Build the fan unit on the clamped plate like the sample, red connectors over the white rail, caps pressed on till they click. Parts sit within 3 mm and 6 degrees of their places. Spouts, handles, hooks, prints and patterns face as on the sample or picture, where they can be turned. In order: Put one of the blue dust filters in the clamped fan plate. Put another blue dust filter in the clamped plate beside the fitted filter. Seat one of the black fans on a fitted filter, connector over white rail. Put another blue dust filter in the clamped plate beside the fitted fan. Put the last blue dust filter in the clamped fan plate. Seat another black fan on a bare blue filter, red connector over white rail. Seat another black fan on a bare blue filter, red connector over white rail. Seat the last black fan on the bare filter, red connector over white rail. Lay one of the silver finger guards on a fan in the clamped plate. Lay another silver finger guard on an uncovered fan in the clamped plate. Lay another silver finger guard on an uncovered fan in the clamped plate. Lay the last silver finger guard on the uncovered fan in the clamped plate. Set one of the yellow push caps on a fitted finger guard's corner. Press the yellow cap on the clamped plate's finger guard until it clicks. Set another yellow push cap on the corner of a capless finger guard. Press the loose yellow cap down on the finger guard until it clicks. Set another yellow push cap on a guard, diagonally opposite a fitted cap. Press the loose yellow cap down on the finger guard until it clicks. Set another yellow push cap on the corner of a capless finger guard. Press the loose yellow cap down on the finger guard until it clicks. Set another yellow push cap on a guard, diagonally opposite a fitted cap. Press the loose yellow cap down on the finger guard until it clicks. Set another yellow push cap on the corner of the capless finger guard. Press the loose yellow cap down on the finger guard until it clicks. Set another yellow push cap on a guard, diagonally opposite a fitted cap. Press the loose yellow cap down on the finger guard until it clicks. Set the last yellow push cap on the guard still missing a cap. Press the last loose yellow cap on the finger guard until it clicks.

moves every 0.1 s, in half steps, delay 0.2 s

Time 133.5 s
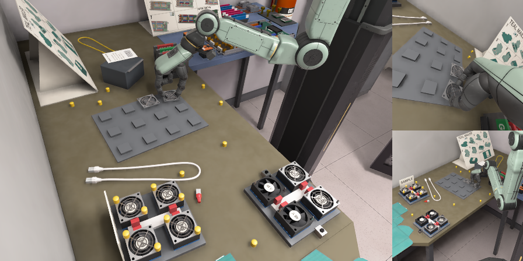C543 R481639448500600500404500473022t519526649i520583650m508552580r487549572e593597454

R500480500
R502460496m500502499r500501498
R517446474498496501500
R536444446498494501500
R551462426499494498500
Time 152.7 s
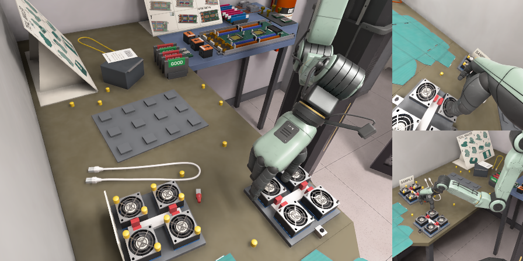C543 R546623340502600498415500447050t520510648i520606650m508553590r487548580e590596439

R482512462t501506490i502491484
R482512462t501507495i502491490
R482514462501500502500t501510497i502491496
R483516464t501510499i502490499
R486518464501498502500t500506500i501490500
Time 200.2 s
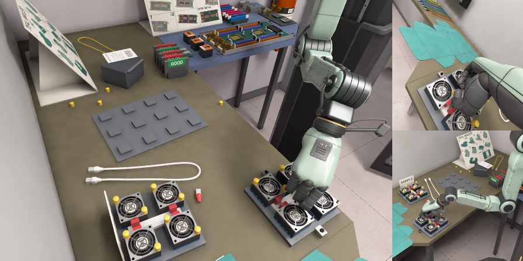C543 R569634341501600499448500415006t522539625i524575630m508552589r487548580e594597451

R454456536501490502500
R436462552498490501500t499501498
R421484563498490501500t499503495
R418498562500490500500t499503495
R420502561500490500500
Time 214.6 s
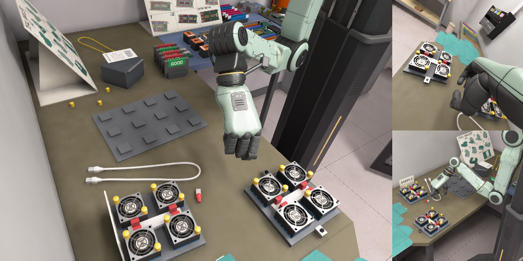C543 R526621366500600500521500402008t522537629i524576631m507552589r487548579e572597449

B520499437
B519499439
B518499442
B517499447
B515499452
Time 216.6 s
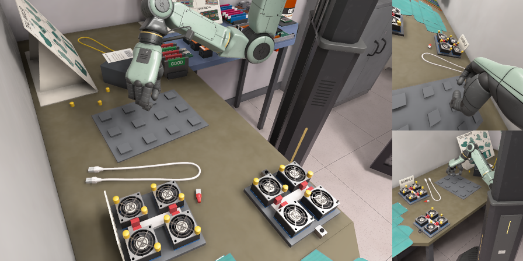C543 R470621406500600500474500403008t522537629i524576631m507552589r487548579e549597459

R420514550
R411520555500502500500
R410522556
R411524555501502502500
R411524555
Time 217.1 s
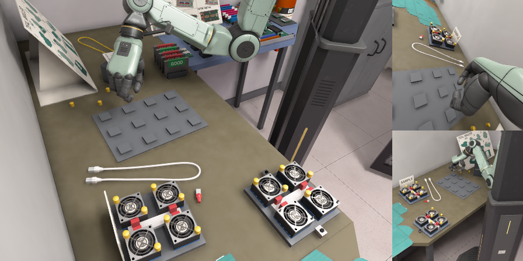C543 R453623417501600499473500404008t522537629i523576631m507552589r487548579e536595459

R410526553501502502500
R414530551501504502500
R429538542
R447544532
R469544518
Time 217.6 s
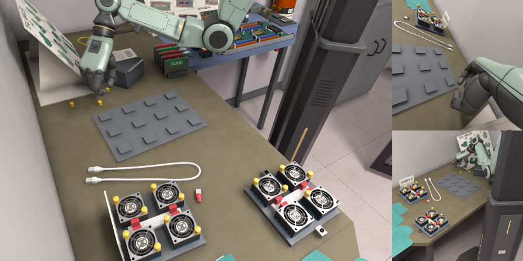C543 R428630432501600499471500404008t522537629i523576631m507552589r487548579e516589462

R488540507
R498524501
R502508499
hold
hold
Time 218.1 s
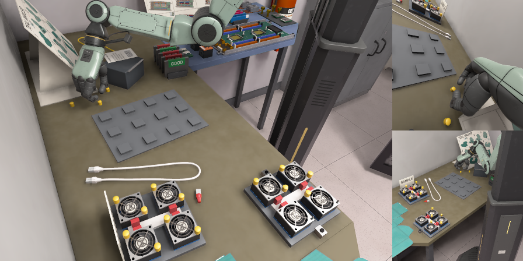C543 R420640437501600500471500404008t522537629i524576631m507552589r487548579e510586464

R498512497
R498526492
R500532493
R500528496
R500516500
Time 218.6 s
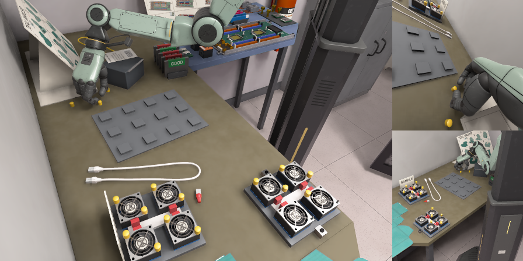C543 R420644436500600500471500404008t522537629i524576631m507552589r487548579e510586463

hold
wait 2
Rt500501500i500498500
Rt500504500i501495500
Ri501495500
Ri501494500
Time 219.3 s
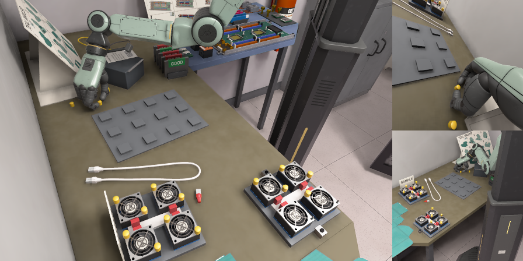C543 R420647436500600500471500404008t522537629i524575631m507552589r487548579e510586463

Rt500503500i501495500
Rt500498499i500499499
Rt500500498i500498498m500500499r500500499
Rt500503498i500497497m501500496r500500496
hold
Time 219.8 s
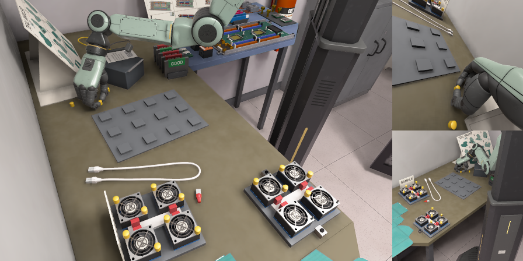C543 R420647436500600500471500404001t522541629i525569632m507552589r487548579e510586463

Rt500504499i500496499m500500496r500500496
Rt501504499m500500496r500500497
Rm500500496r500500497
R500496500t501504499m500500496r500501497
R500480500i501496498m500500496r500501497
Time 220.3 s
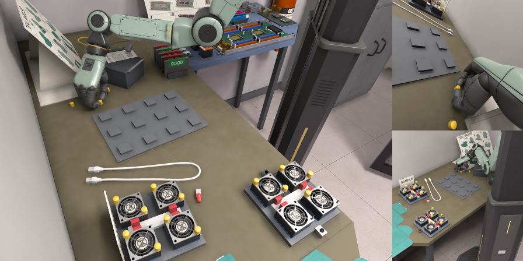C543 R420647436500600500471500404001t522541628i524568630m508553584r487548574e510586463

R503460498
R520440486m500500497r500501497
R538430470500498500500
R561448454500496500500m500501498r500501498
R580474443
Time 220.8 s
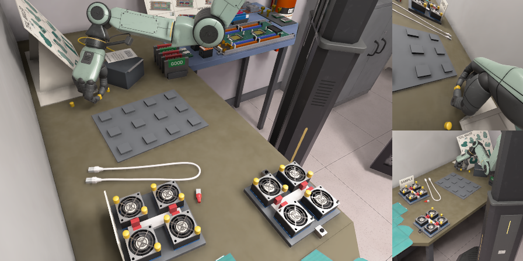C543 R422639435500600500471500404001t522541628i525568631m508553578r487550570e512587463

R587490439499496498500m500501499r500502499
R586496437499496498500
R588498436499496498500
R588498436
R586496437499498498500
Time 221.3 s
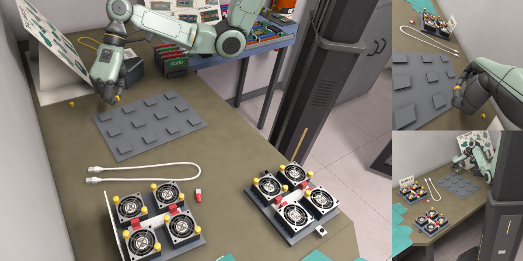C543 R440631421499600500474500404001t522541628i525568631m508554576r487551568e529593459

R586496437499496498500
R586498437499496498500
R585498440
R585496440499498498500
R586496437499496498500
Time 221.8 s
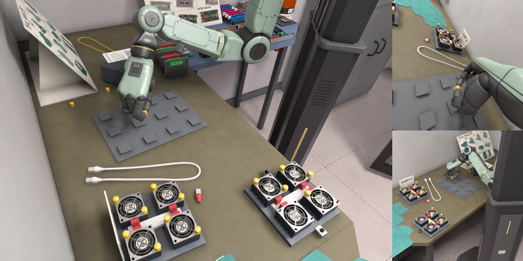C543 R467630402499600500476500403001t522541628i525568631m508554576r487552567e548597458

R586496437
R584496438497496499500
R584496438
R586496437499498498500
R586496437499496498500
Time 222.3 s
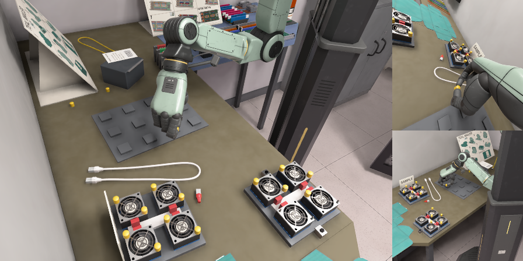C543 R491629385499600501479501402001t522541628i525568631m508554576r487552567e559597463

R586498437
R584498438497498499500
R584496438497496499500
R586496437
R585498436499498498500
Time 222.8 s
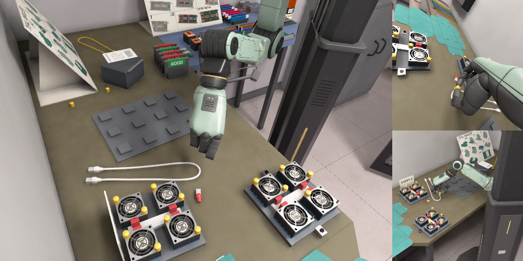C543 R515628367499600501481500402001t522541628i525568631m508554576r487552567e559597467

R585498436499496498500
R585496436
R586496437499498498500
R584498438499496498500
R584498438
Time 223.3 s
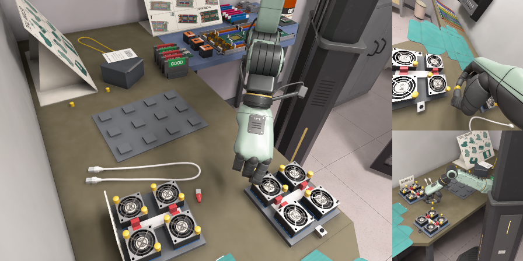C543 R539627350499600500484500401001t522541628i525568631m508554576r487552567e555597460

R584500438499498498500
R578504443499496498500
R565512452
R542520468
R520526483
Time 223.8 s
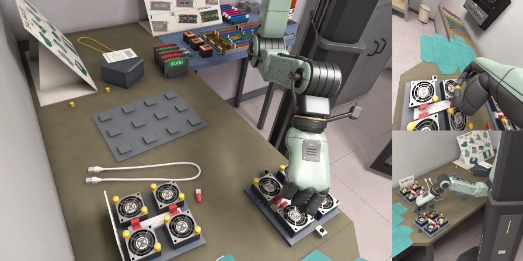C543 R562627333500600500487500401001t522541628i525568631m508554576r487552567e556596445

R507518496
hold
R498500501
hold
hold
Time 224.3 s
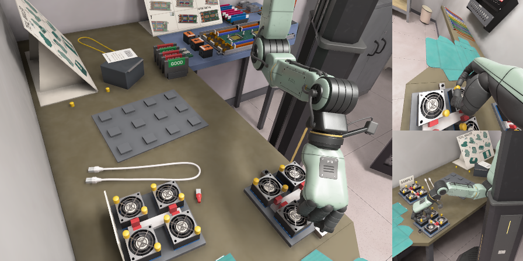C543 R568631328500600500487500401001t522541628i525568631m508554576r487552568e558595442

R500500500
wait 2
R501506497
R501512497
R501510497
R499506498
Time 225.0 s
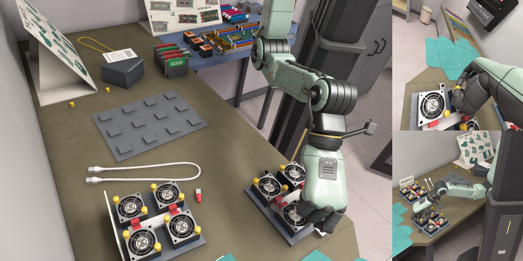C543 R568633328500600500487500401001t522541628i525568631m508554576r487552568e558595442

R499506498
R497506499
R499506498
R500504500
R500502500
